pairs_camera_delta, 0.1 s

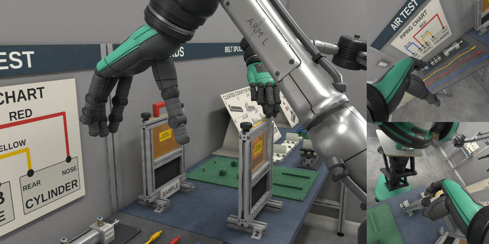R 238 -31 978, 7 97 25, 9 25 -97, 35, tips 15 22 124, 24 72 125, 6 72 125, -10 40 66, -22 39 60. L -52 10 452, 2 98 21, 85 9 -51, 96, tips 15 12 123, 21 -106 124, 4 -106 125, -13 -107 122, -28 -104 102. Base. Camera 465, -2 -98 -21

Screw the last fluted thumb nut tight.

R: position x=+0 y=+0 z=-1 rotation rx=-2.1 ry=-28.0 rz=-7.7 grip=+1 thumb thumb_x=+0 thumb_y=+0 thumb_z=+0 ring ring_x=+0 ring_y=+0 ring_z=-1 little little_x=+0 little_y=+0 little_z=-1 | L: position x=+0 y=+0 z=+0 rotation rx=+0.1 ry=+0.0 rz=+0.0 | base forward=+0 left=+0 turn_left=+0.0
